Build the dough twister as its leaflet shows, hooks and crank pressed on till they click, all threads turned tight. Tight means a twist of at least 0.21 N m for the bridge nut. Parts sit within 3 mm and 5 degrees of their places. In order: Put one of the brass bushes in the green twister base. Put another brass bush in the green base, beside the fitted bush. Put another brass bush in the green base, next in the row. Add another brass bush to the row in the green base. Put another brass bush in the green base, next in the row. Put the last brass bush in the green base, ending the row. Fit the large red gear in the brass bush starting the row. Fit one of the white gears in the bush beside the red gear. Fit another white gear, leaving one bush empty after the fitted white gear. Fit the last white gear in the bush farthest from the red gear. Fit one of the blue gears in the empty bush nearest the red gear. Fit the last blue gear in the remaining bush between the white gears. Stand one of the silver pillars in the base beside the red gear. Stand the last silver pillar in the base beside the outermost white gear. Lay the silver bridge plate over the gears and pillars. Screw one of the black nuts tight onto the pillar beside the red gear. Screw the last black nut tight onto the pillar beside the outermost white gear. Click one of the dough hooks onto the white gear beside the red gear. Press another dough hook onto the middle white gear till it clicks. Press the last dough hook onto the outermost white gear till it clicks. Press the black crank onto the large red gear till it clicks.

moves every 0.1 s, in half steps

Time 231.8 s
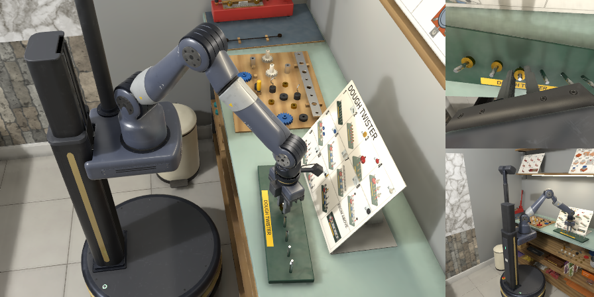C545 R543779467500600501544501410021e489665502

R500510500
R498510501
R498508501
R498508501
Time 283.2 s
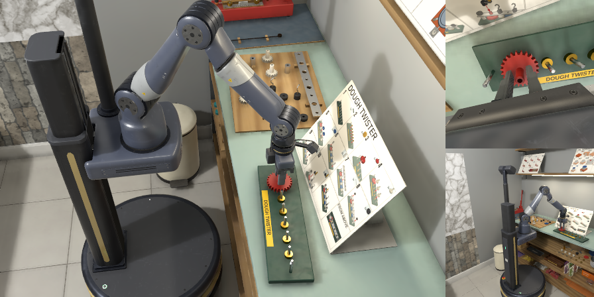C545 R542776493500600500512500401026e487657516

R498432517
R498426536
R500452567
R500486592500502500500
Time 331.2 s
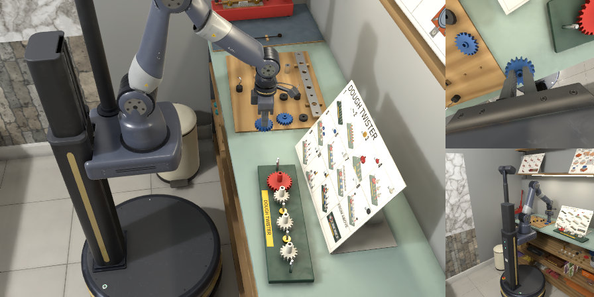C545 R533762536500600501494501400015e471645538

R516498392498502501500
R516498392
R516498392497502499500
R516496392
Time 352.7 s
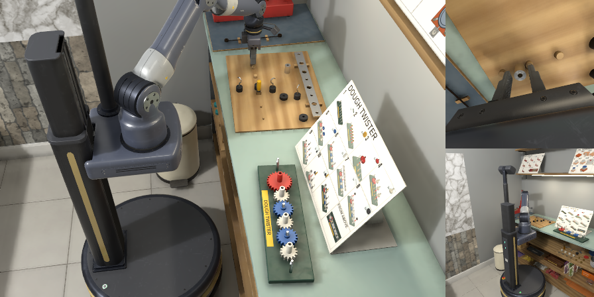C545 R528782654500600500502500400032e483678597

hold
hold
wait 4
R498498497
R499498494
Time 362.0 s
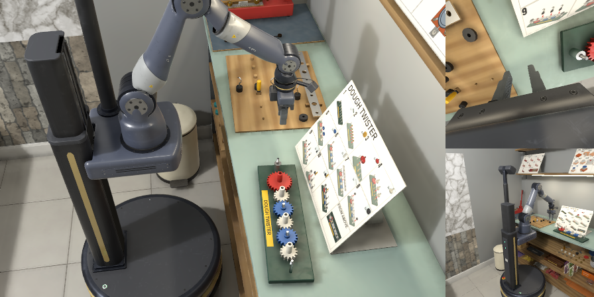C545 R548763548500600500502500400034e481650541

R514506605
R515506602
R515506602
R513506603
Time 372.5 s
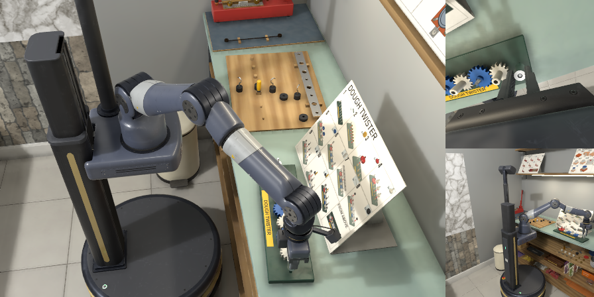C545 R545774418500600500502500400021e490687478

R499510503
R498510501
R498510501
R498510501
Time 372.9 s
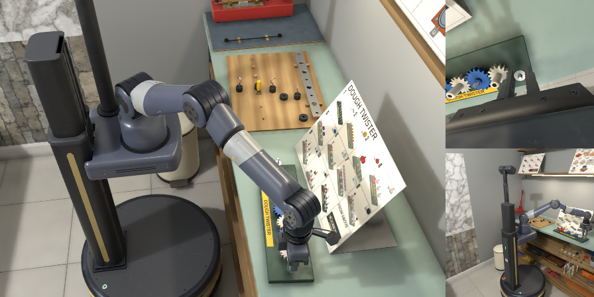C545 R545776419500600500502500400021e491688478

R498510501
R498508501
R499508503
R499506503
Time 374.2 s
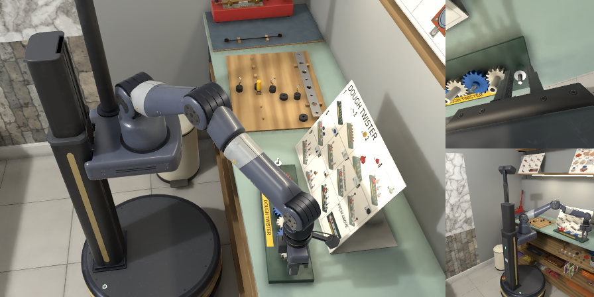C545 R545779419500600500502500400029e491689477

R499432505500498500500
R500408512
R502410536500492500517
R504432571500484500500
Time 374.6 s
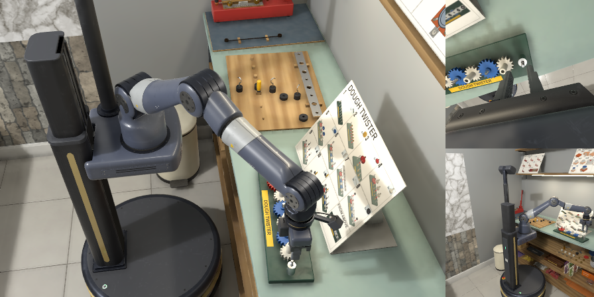C545 R545761422500600500505500400030e488680482

R506464598500478500500
R506488607500476500500
R508500611501474502500
R509504612501474502500
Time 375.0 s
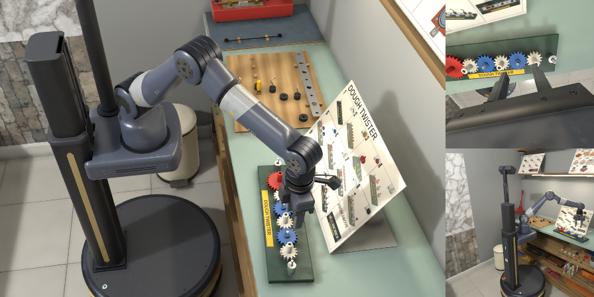C545 R547757444500600500523500403046e486666495

R508504611502474499500
R507504612502474499500
R507504612500474500500
R509504612500474500500
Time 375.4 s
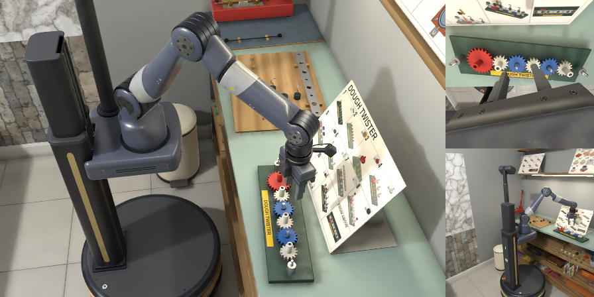C545 R549758468500600500541500409046e485659508

R510504610502474499500
R510504610502474499500
R511504611500476500500
R513502610500476500500
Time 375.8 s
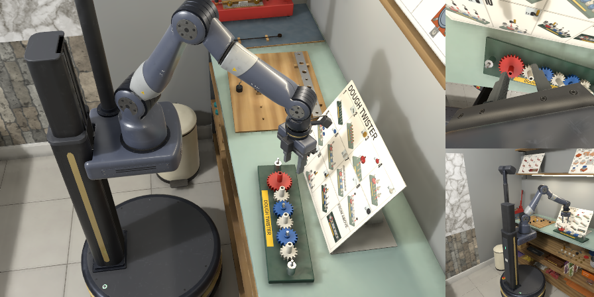C545 R551759493500600500558500419046e485654519

R512504609503474501500
R515504609503474501500
R517504610500474500500
R517504610500476500500
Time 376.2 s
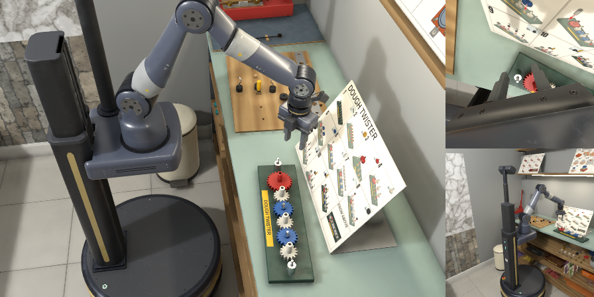C545 R555760517499600500573500431046e486653529

R517504610502476499500
R518504607502476499500
R521502608502474499500
R521502608502474499500
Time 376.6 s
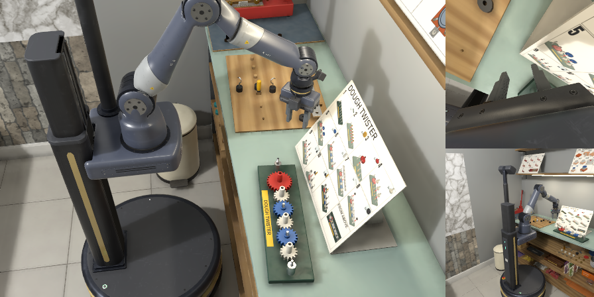C545 R558761537500600500583500444046e489655539

R524504609502476499500
R524504609500476500500
R524502609500476500500
R524502606502476499500
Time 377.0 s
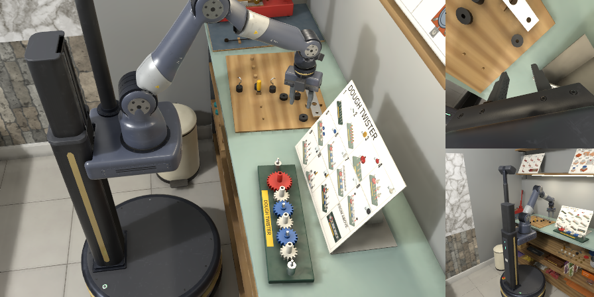C545 R565762564500600499593500462046e493659550

R524504606502474499500
R526504605500476500500
R527504607500476500500
R526502605502476499500
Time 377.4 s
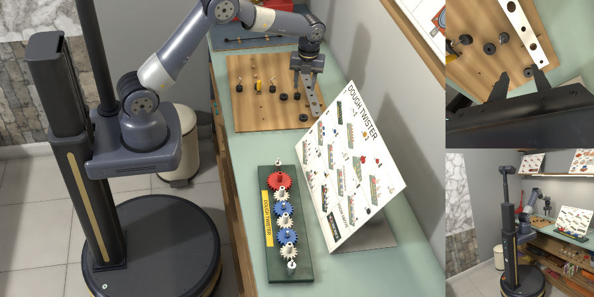C545 R571764588500600499598500480046e499667561

R524504606502476499500
R524510606502476499500
R525524599502476499500
R521542589500478500500
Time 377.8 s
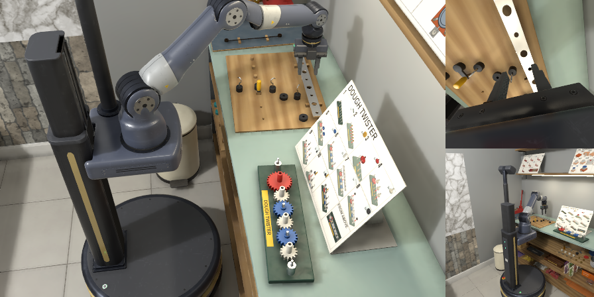C545 R576767611500600500600500499046e505681574

R515552565500486500500
R507550535502492499500
R503534510
R501514502
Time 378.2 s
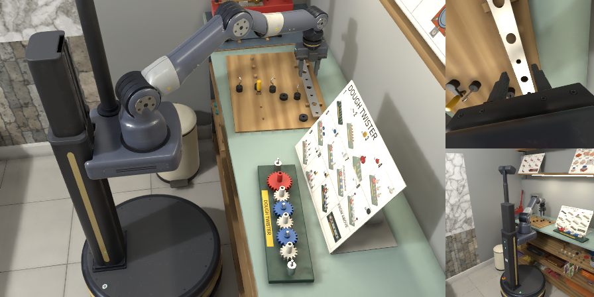C545 R578777621500600500600500506046e508693580

hold
hold
hold
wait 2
R499498494
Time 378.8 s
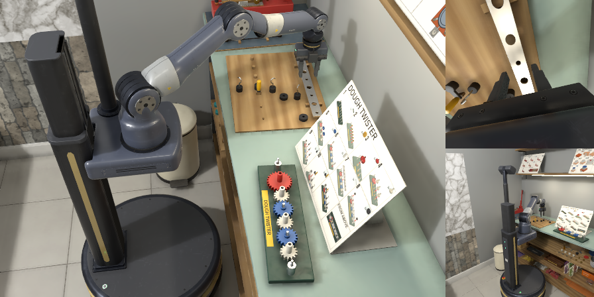C545 R579777621500600500600500506046e508693580

hold
hold
hold
R498518497
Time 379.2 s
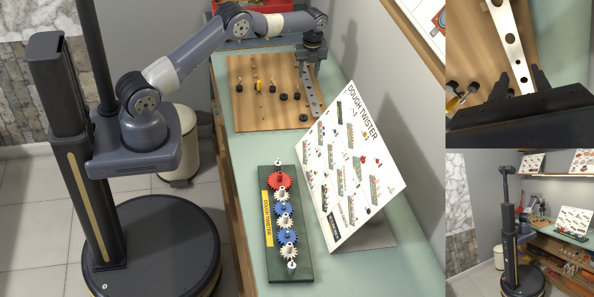C545 R579778620500600500600500506046e508693580

R500536496
R500542496
R498534497500498500500
R498520497
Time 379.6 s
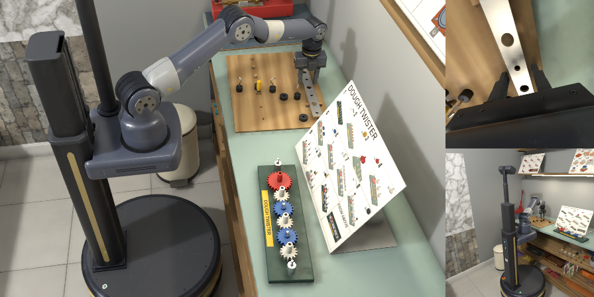C545 R579786620500600500600500507046e510697580

hold
R499498498
R497498499500500500479
hold
hold
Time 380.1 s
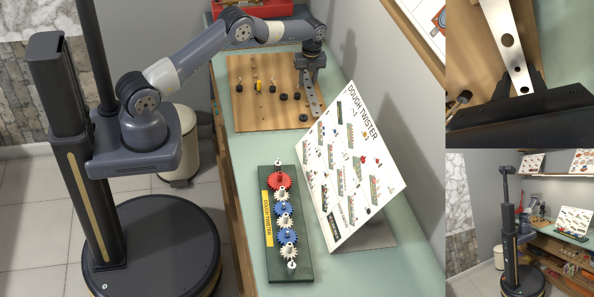C545 R579787620500600500600500507034e510697580

hold
hold
hold
R499474498
R498446497
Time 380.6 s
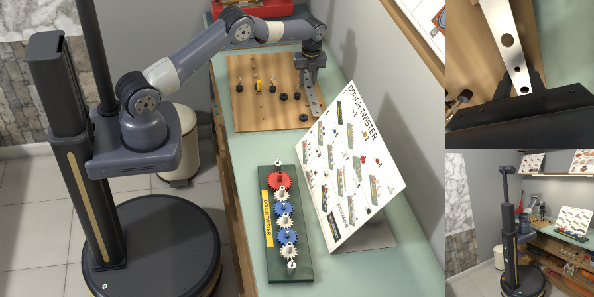C545 R579785620499600499600501507034e510696580

R497414495
R494396490
R488392475
R478404455
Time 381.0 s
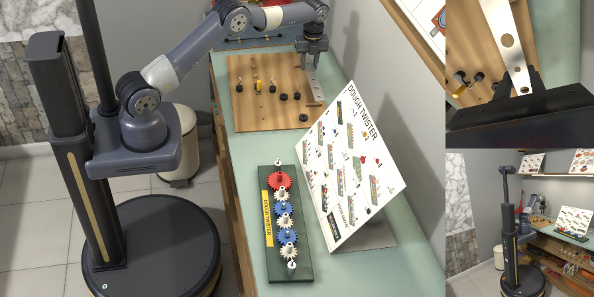C545 R577765618500600500600500507034e505685577

R469428430500502500500
R461452412
R455478401
R454494400
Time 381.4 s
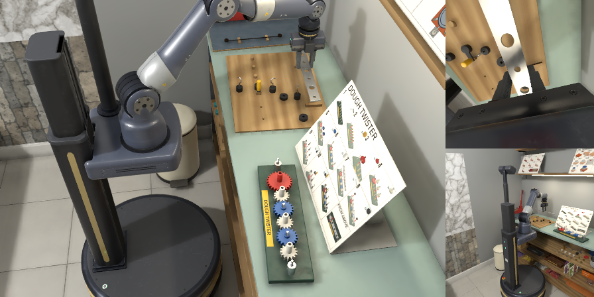C545 R570754600500600500600500506034e497668566

R452502396
R453502395500502500500
R453504398
R455504399
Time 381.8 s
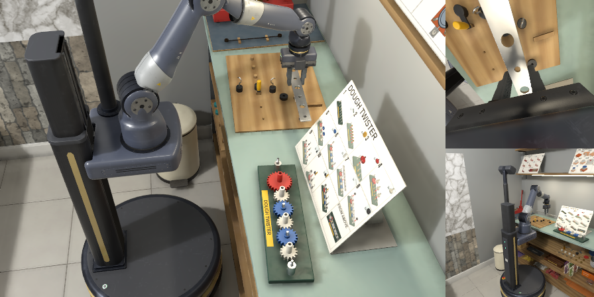C545 R560756578500600500600500506034e488656555

R457504398
R461502396
R463502396498502501500
R464504394
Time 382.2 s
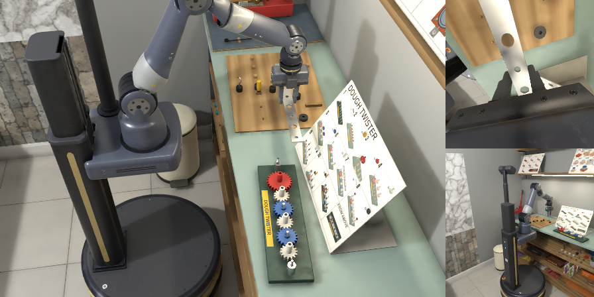C545 R553757559500600500600500505034e481650545

R469504393
R472504391500502500500
R476506391
R480504394
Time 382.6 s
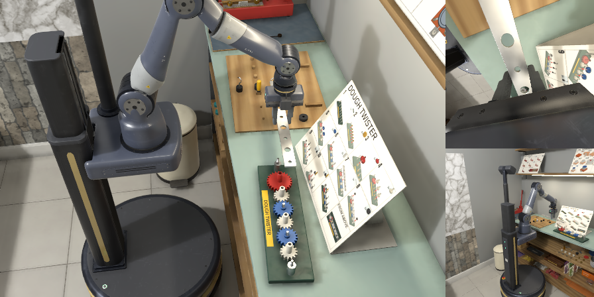C545 R545758532500600500600500504034e478648536

R486504392
R487504390
R492504389498502501500
R496504389
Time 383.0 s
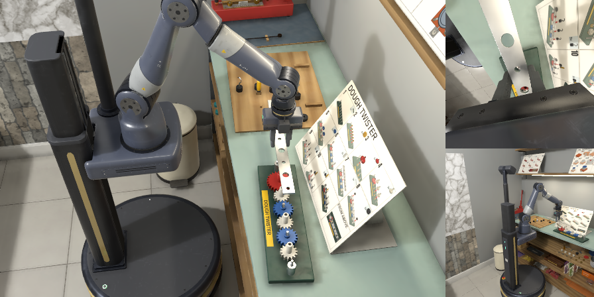C545 R543760509500600500600500504034e478649526

R499506390
R500506389
R501506391499502498500
R501508391
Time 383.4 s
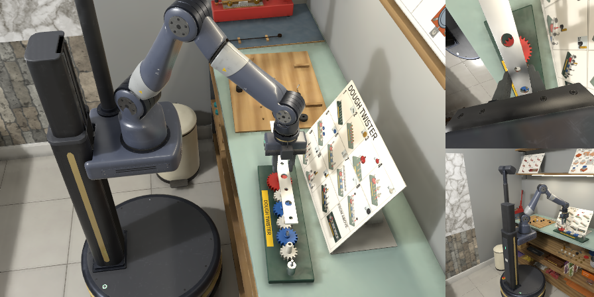C545 R543761485500600500600500503034e481653515

R502516395
R501526402
R500534433
R501534465
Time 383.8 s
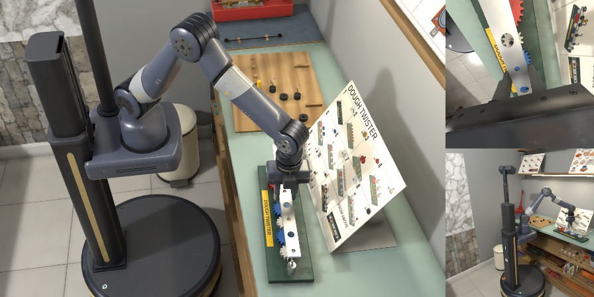C545 R543767465500600500600500503034e485660504

R500520488
R499506498
hold
hold
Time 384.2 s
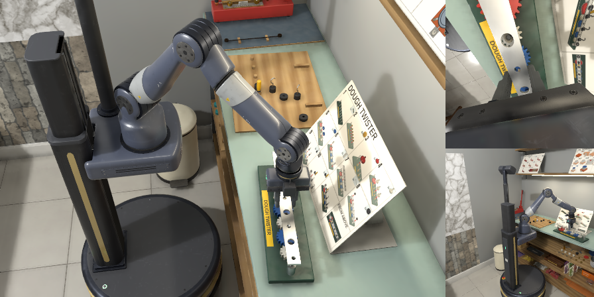C545 R543770463500600500600500503034e486662503

hold
hold
R499496503
R500496504
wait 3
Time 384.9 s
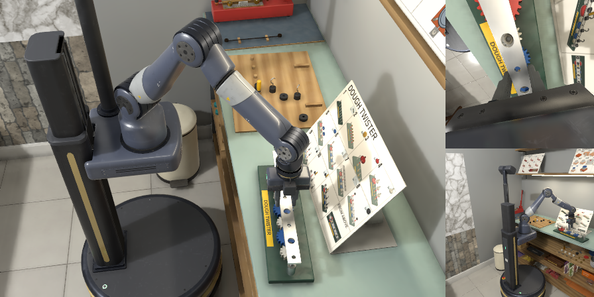C545 R543770463500600500600500503034e486662503

R498500501500502500500
R497504499501502502500
R497508499
R497508499
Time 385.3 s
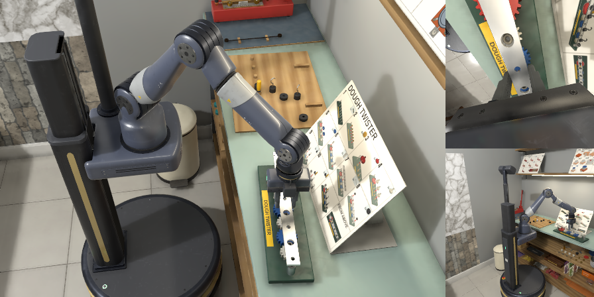C545 R543772463500600500600500502034e487662502

R497508502
R498508501
R498508501
R498508501
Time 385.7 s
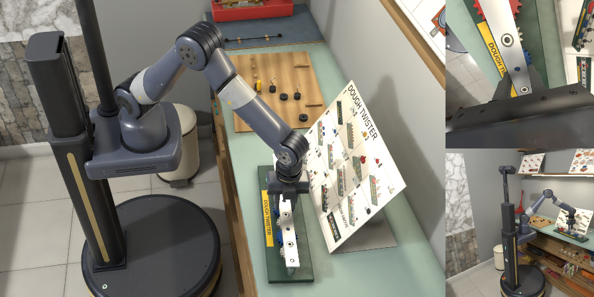C545 R543774463499600500600501502034e488663502

R498508501
R500506500
R500506500
R498508501
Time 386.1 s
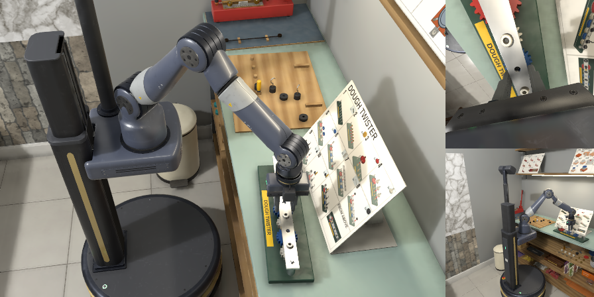C545 R543776463500600500600500502034e488664501

R498508501
R498508501
R498506501
hold
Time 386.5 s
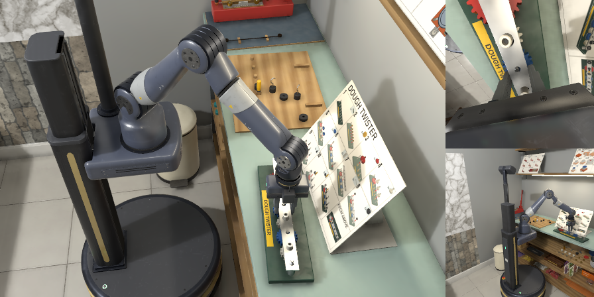C545 R543778463500600500600500502034e489665501

R498498501
hold
hold
R498498501500500500510
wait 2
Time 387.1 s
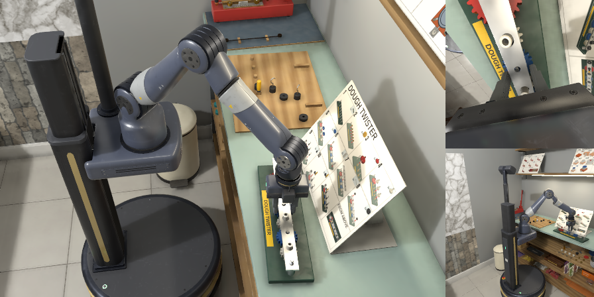C545 R543778463500600500600500502044e489665501

hold
R498488501
R500466504500502500500
R501450525500508500500
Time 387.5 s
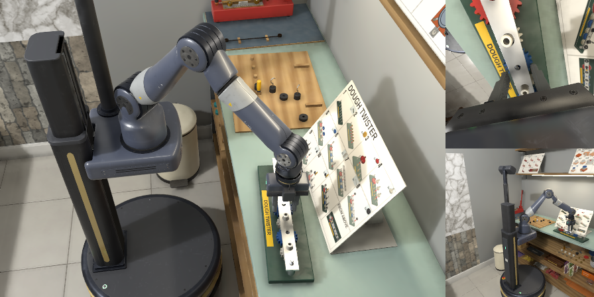C545 R543775464500600500600500501044e488663502

R503446558500518500500
R505458585500526500500
R507476600500532500500
R507492604500534500500
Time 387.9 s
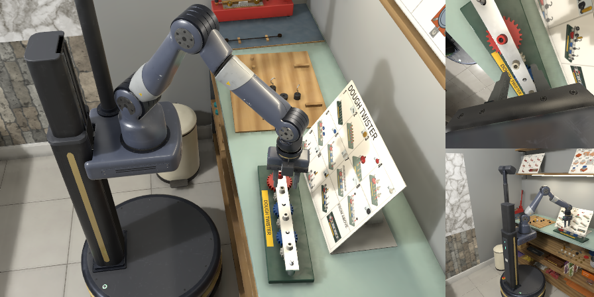C545 R545766480500600500599500483044e484656512

R508500606500536500500
R507504604500534500500
R508504606502534499500
R507504604502534499500
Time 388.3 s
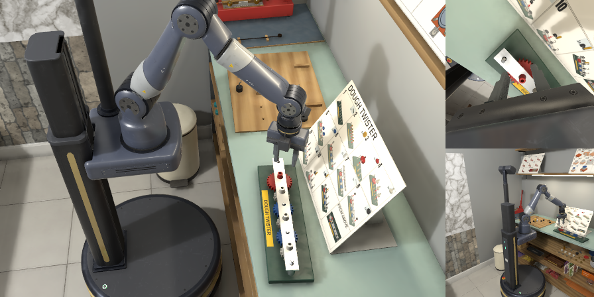C545 R547767503500600499591500458044e484653523

R508504606502536499500
R508504606500534500500
R507502604500534500500
R507502604502534499500
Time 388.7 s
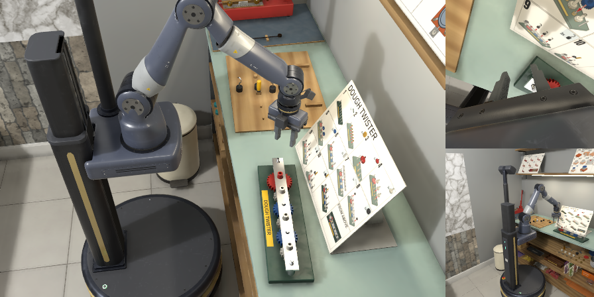C545 R548768526499600499577500436044e485652533

R507504604502534499500
R507504604503536501500
R508504606502536499500
R509502603502534499500
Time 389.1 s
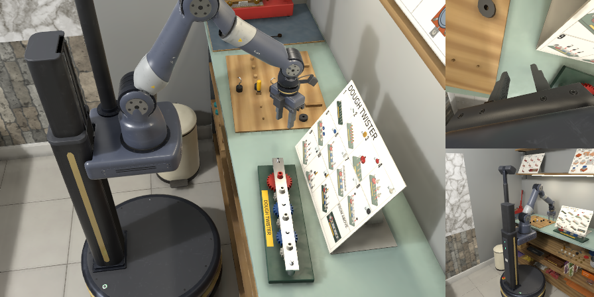C545 R550769549500600500557500418044e487654543

R507504604502534499500
R509504603502534499500
R507502604500534500500
R507502604500536500500
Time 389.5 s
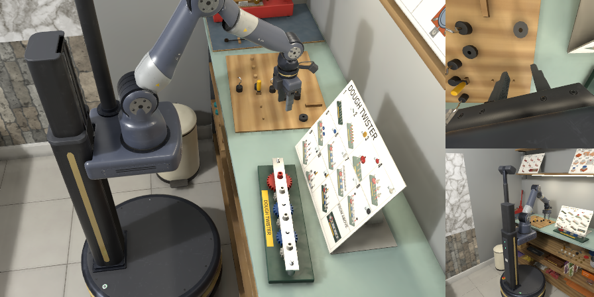C545 R552770573500600499535499406044e489657554

R509502603502536499500
R509508599502534499500
R507520595502532499500
R505530576502524499500
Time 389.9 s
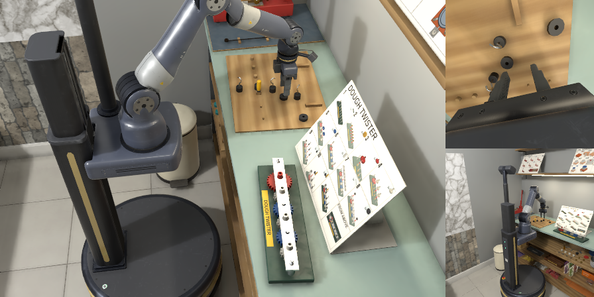C545 R554772595500600499509499400044e492663565

R503538542502514499500
R501530513
R498514501
hold
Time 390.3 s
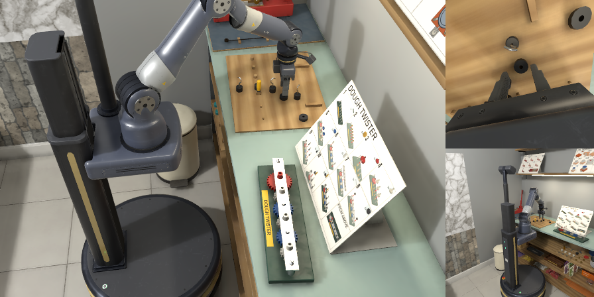C545 R555778601500600500503500400044e495667569

R499498498
hold
R500508496
R500524493
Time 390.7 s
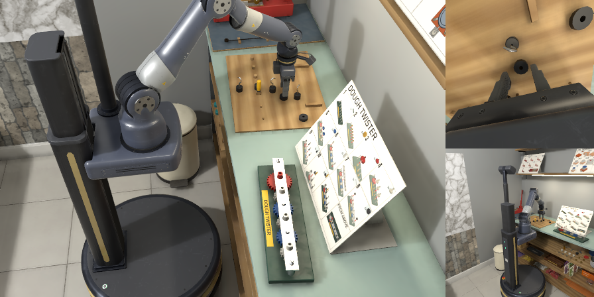C545 R555780600500600500503500400044e495667569

R500536493
R500538496
R498528497
hold
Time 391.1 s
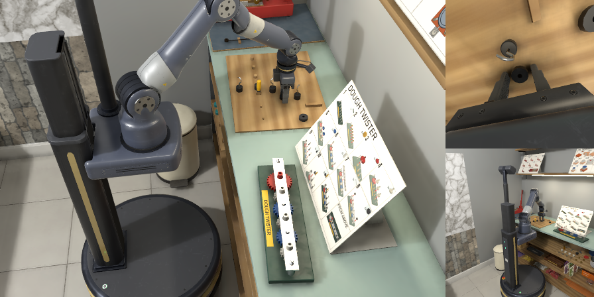C545 R555787600500600500503500400044e498671570

hold
R497498499500500500480
hold
R499498498
